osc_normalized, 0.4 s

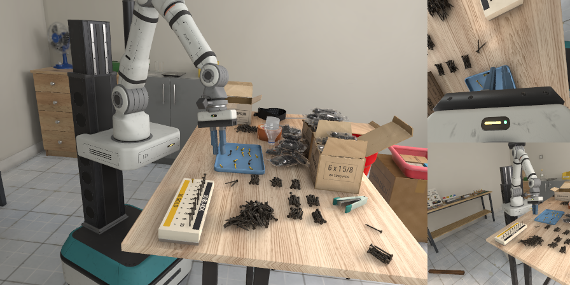R 525 -94 74, 22 -15 -97, -97 -18 -19, 12. Base. Camera 969 -876 412, -48 81 -33, 85 52 4

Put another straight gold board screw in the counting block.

[0.011, 0.383, -0.049, -0.425, -0.033, 0.222, 0.77, 0.000, 0.000, 0.000]
